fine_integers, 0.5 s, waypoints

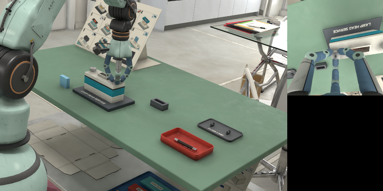R 465 130 80, 0 0 -100, 67 74 0, 18, tips 0 -15 146, 15 8 146, -16 10 146. Base. Camera -503 -867 629, 68 61 -40, 70 -71 10
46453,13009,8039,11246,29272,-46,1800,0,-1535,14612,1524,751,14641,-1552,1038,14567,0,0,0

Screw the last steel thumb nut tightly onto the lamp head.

46679,13150,8017,25713,17974,39,312,-100,-659,14216,120,464,14041,-358,135,13868,-1,-17,0
